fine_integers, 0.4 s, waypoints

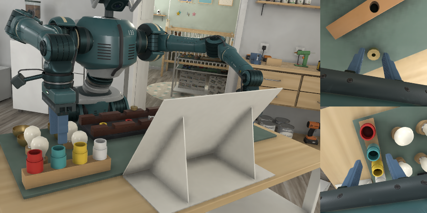R 596 -404 132, 0 0 -100, -100 2 0, 54. L 601 303 31, 0 1 -100, 66 76 1, 40. Base. Camera 1290 -630 444, -76 58 -30, 58 81 10
59574,-40378,13171,-21998,22389,-2,5396,60051,30323,3118,-10983,-29415,-94,4040,0,0,0

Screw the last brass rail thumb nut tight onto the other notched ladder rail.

59582,-40369,13188,-22002,22398,8,5396,60037,30330,2221,-10992,-29428,-108,4040,-6,-3,0
